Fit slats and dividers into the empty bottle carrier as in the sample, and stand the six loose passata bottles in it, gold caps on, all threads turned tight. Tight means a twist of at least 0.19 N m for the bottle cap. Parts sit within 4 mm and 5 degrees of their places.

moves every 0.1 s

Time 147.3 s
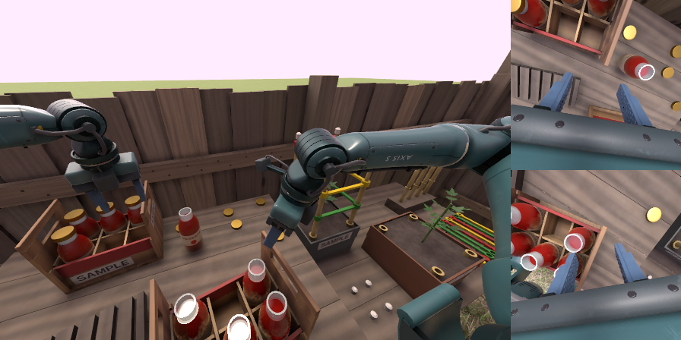C530 R508578320477596513549500587054e595526313 L417572338491598515587500550066e384512261

R552493530494522490500e526504479 L542500537505510502500
R551492529494522491500 L541504536504510502500
R551492530493521492500 L539510535504510502500
R549493529493520492500 L531523528504508501500
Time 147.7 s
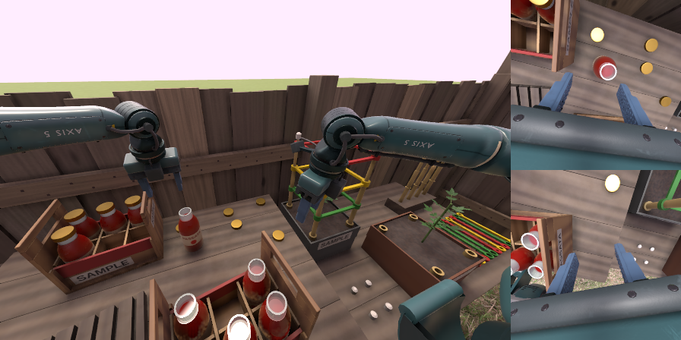C530 R530575332491599508574501568054e604529305 L434575353491597522593500537066e398514275

R546493527493519493500 L522534519503505501500
R536495520494515495500 L510533510502503500500
R525497514496511496500 L503525503
R513498508 L499514500
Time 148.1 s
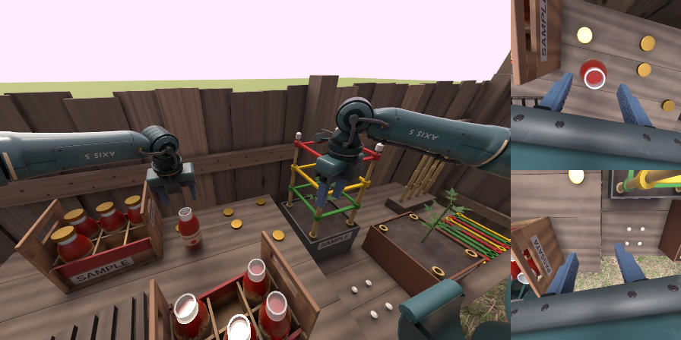C530 R544573340498600501586501551054e608531301 L438588356492597525594500533066e402521280

R504499503500502499500
hold
hold
L501507500500500501496
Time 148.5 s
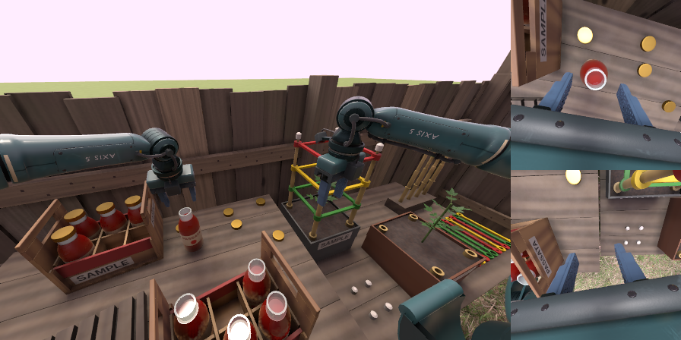C530 R544572340499600501586501551054e608531301 L438588357492596525594500533066e402521281

L502516500500500501494
L502521500
L501521500
L501519499
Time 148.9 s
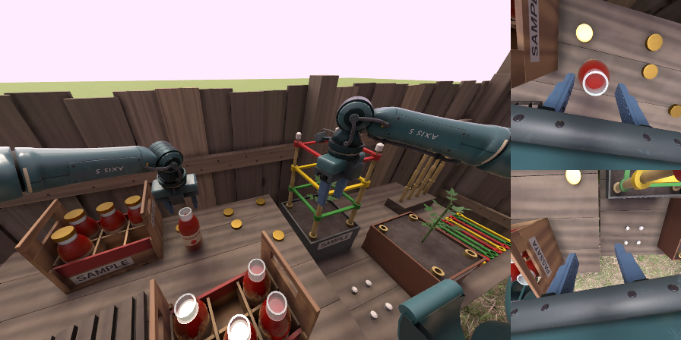C530 R544572340499600501586501551054e608531301 L439597357491596525594500533060e403525282

L501518499
L500516500
L500514500
L500508500
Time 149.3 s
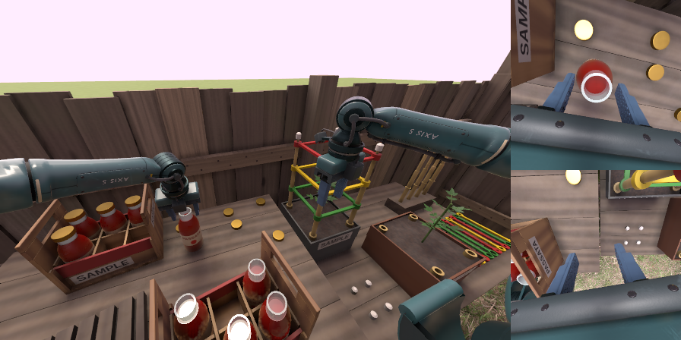C530 R544572340499600501586501551054e608531301 L439603356491596525594500533060e403528283

hold
hold
L500500500500500500460
L500500500500500500460
L500500500500500500460
